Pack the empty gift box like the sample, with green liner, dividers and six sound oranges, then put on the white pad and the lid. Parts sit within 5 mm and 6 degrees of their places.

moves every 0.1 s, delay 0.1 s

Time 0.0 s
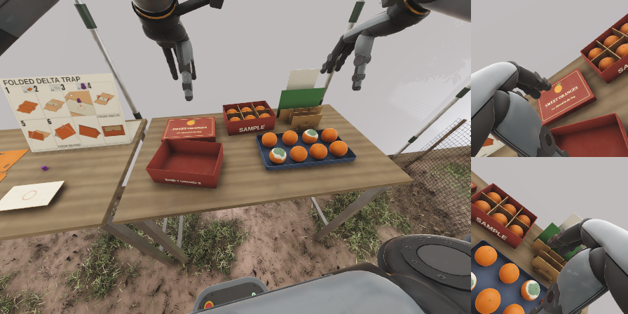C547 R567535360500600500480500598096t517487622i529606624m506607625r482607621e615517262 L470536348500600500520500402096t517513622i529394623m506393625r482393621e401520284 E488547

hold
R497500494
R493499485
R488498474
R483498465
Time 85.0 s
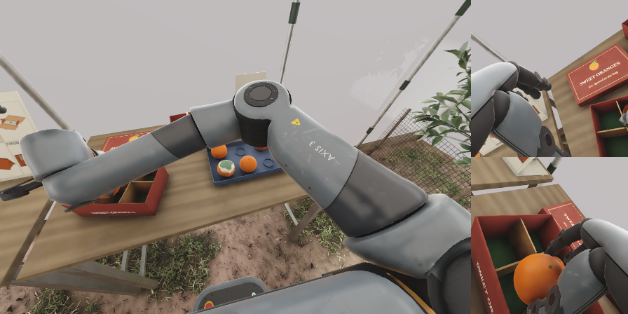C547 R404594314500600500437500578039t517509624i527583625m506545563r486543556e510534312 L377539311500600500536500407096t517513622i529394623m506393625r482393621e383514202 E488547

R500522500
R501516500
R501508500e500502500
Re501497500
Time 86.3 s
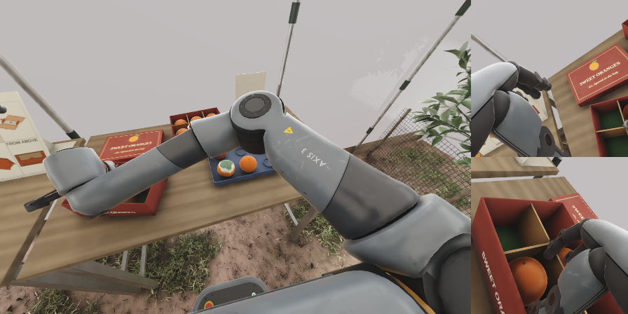C547 R404603315500600499437500578040t516508624i527584625m506545563r486543556e509539311 L377539311500600500536500407096t517513622i529394623m506393625r482393621e383514202 E488547

R500490500t500499500m500500506r500498506
R500480500m500500504
R501472500m500499503r500500502
R504468501500501500500m500499503r500500502
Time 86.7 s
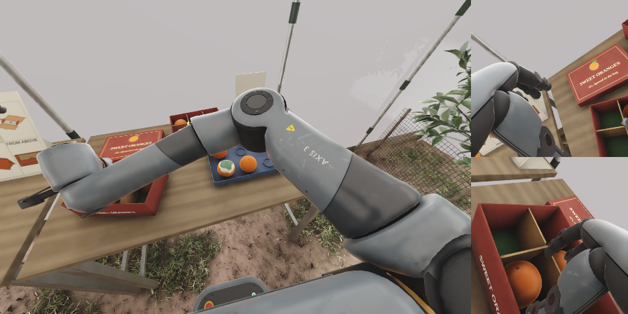C547 R404600315500600500438500578044t517506624i527587625m506544569r487540562e509537312 L377539311500600500536500407096t517513622i529394623m506393625r482393621e383514202 E488547

R517474508500504500500m500500503r500500503e515486507
R533484516499508500500m500500503e527487513
R543492522499511500500r500500502e535491516
R547499523500512500500e536495515
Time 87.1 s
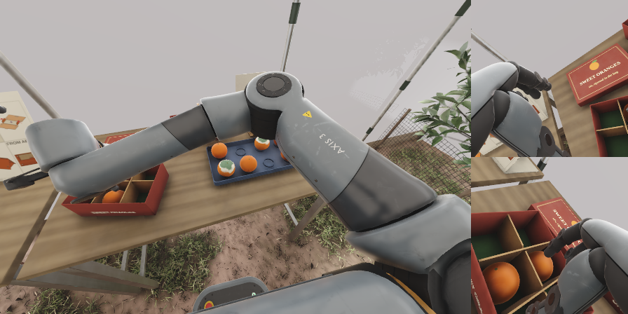C547 R411587318499600499442500582044t517505624i527588625m506544573r487540565e517531315 L377539311500600500536500407096t517513622i529394623m506393625r482393621e384514203 E488547

R548503523500513500500e537497513
R548504523500513499500
R547504523500512499500
R547504523500512499500
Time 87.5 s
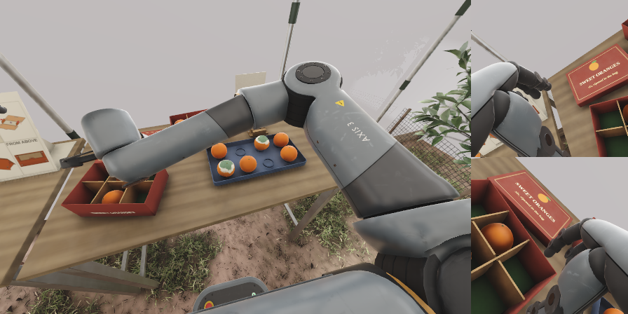C547 R431588328499600500459500591044t517505624i527588625m506543574r487540566e533530321 L377539311500600500536500407096t517513622i529394623m506393625r482393621e383514202 E488547

R547503524499512499500e536497503
R547503523499512499500
R547502523500513500500
R547503523500513500500
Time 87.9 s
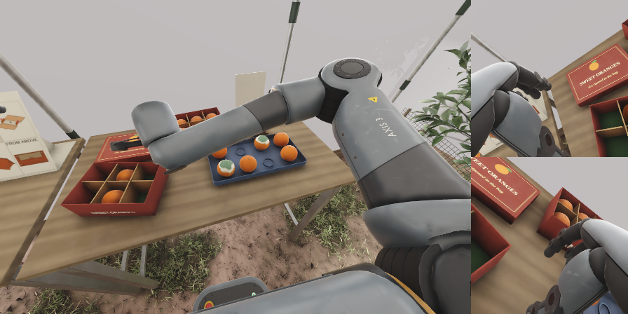C547 R452589338499600499476501597044t517505624i527588625m506543574r487540566e550529322 L377539311500600500536500407096t517513622i529394623m506393625r482393621e383514202 E488547

R547503523500512499500e535497495
R548503523500512499500
R547502523500512499500
R547503523500512499500
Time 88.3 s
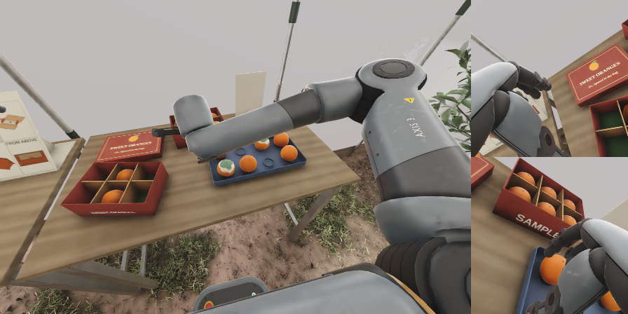C547 R470589347499600500492500600044t517505624i527588625m506543574r487540566e566529320 L377539311500600500536500407096t517513622i529394623m506393625r482393621e383514202 E488547

R547503523500512500500e531499489
R547502523500512500500e528498488
R547502523500512499500e528499487
R547503523500513499500e525500487
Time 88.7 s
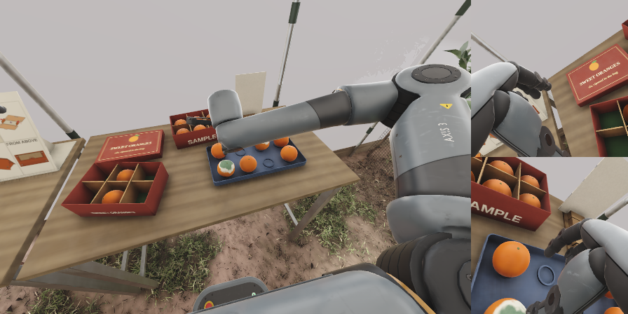C547 R493591359499600500513500599044t517505624i527588625m506543574r487540566e580529316 L377539311500600500536500407096t517513622i529394623m506393625r482393621e383514202 E488547

R547502523500513500500e524500486
R547502523500512500500e522500486
R547503523500512499500e519500487
R546503522500512499500e516500488
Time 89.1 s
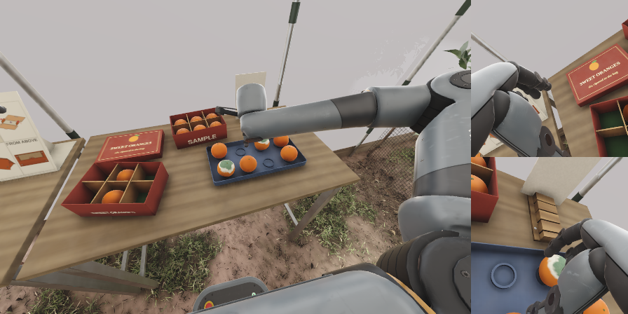C547 R514592369499600500531501595044t517505624i527588625m506543574r487540566e590529310 L377539311500600500536500407096t517513622i529394623m506393625r482393621e383514202 E488547

R546502522500512500500e514501489
R547502523500512500500e512500490
R546502522501512500500
R543502521501511500500
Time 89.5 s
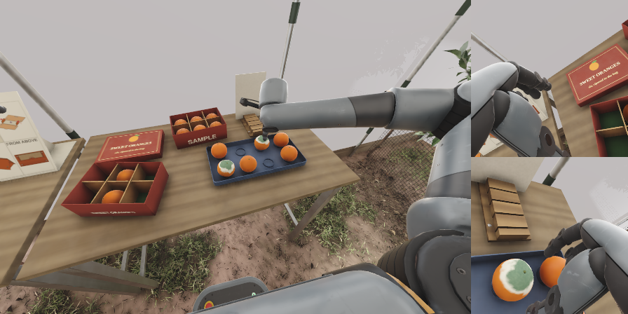C547 R534593379499600499548501588044t517505624i527588625m506543574r487540566e597529305 L377539311500600500536500407096t517513622i529394623m506393625r482393621e383514202 E488547

R534502517500509499500
R524501511500506499500
R512500506500503500500
hold
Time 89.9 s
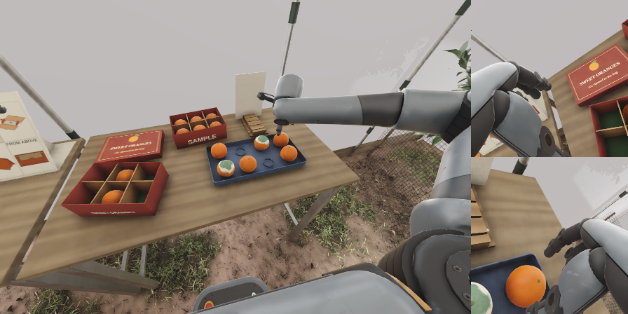C547 R549594386499600500559501581044t517505624i527588625m506543574r487540566e599530302 L377539311500600500536500407096t517513622i529394623m506393625r482393621e383514202 E488547

hold
hold
R502511502t500496500i500504500
R504522504t500495500
